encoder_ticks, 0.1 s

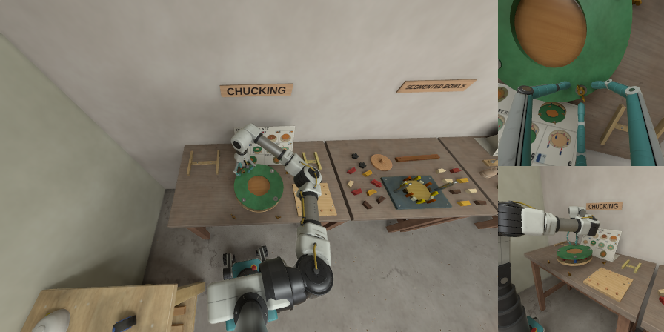R joints 82 26 -68 76 -105 104 155, 611 -69 110, 0 0 -100, 32 95 0, 50, tips 0 -32 199, 27 15 199, -27 16 199. Torso joints 330. Base. Head -10 58. Camera 91 -18 1006, 52 -9 -85, -17 -98 0
2977,2339,1280,2909,854,3230,3813,50,0,-32,199,27,15,199,-27,16,199,330,0,0,2048,1934,2707

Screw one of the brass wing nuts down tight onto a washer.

2987,2342,1264,2906,868,3221,3552,47,0,-30,200,26,15,200,-26,16,200,330,0,0,2048,1935,2708
